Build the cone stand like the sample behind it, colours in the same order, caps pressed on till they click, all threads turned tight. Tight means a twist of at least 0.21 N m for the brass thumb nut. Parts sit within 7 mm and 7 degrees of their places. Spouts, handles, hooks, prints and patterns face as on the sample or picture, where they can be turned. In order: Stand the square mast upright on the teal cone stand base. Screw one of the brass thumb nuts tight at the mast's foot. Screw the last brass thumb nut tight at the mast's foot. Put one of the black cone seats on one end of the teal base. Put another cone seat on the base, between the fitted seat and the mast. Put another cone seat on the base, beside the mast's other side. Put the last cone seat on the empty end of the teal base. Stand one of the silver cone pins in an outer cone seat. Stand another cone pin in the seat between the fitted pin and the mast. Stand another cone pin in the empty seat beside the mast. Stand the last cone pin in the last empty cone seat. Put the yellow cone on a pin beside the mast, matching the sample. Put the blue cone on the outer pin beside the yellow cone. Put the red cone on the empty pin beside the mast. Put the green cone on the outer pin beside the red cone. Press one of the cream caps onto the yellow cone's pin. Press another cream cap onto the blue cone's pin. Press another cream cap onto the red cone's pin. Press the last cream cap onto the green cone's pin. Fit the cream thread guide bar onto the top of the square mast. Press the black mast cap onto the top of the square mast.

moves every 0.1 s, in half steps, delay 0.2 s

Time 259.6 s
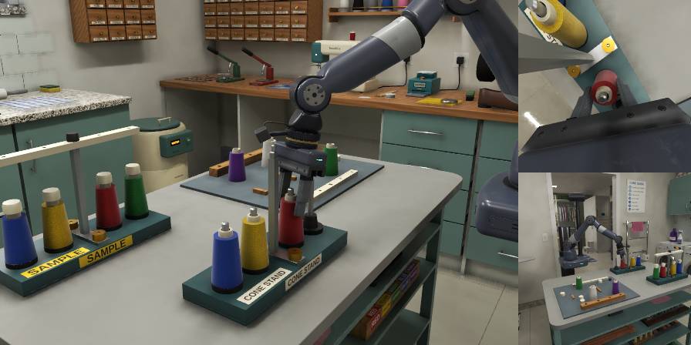C518 R517593476484598488440500580044e595488497

hold
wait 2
R502484501
R502470501
R502458501
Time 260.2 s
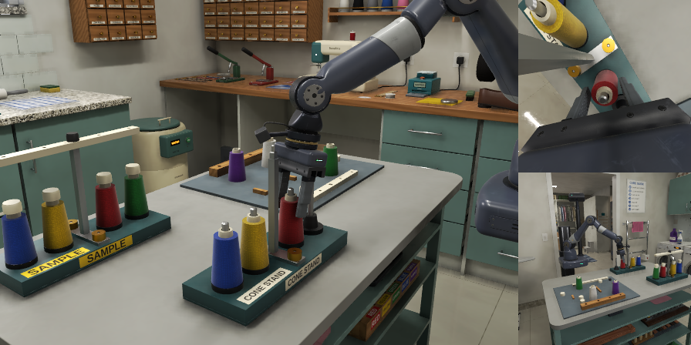C518 R517593476484598488440500580055e595488496

R501448506
R501448520500502498500
R500454535501504498506
R501470549502506500500
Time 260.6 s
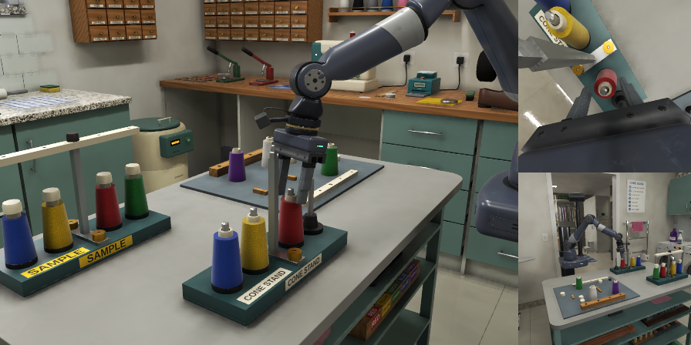C518 R517585476484598488440500580055e598485497

R502484563502508500500
R504496579501510498500
R505500593501512498500
R508502605501514498500
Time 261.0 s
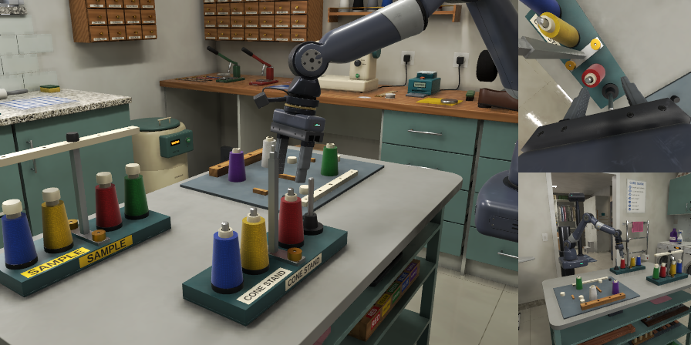C518 R517578486485598490444500583061e601482502

R510502613503516495500
R514502616503518495500
R518502615503520495500
R521502616503522495500
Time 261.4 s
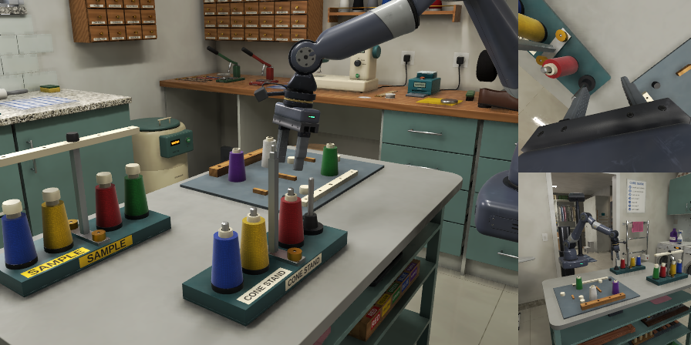C518 R518579509487599492453501588061e601481511

R522502614503522495500
R528502613503522495500
R532502610503522495500
R534502611503522495500
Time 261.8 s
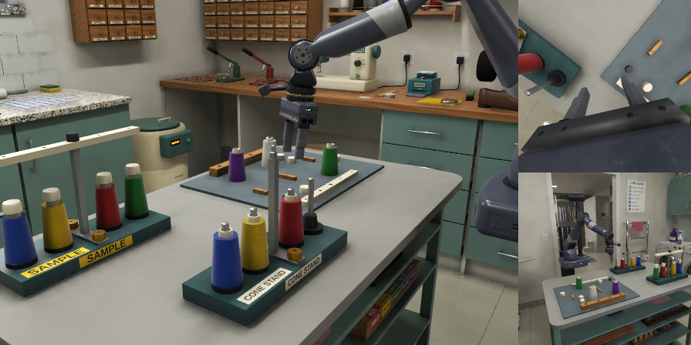C518 R522580534490599496468501595061e602481522

R538502610503522495500
R542502609503522493500
R544502609501520494500
R547502604501520496500
